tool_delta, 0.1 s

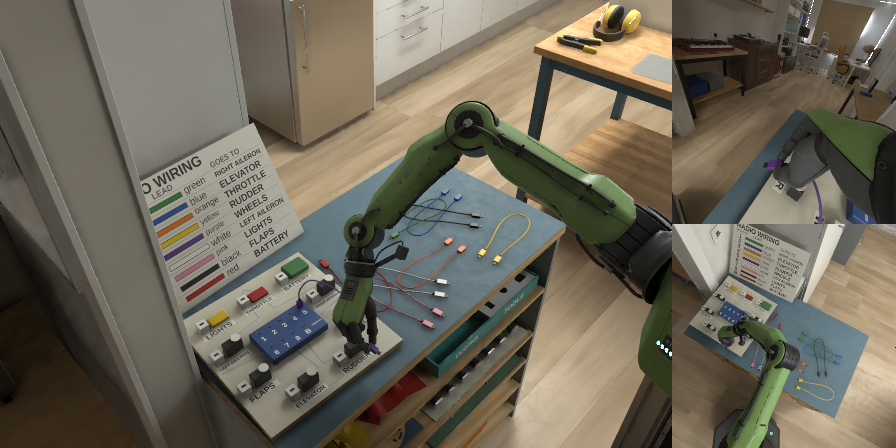R 21 996 778, 26 94 -24, -59 -5 -81, 1, tips 15 34 124, 17 57 126, 7 44 63, -10 42 56. Base. Camera 1941, -3 66 75, 100 4 0

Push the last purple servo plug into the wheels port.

R506501484500500500499t501515495i502485495m500500499r500500500 B500500500
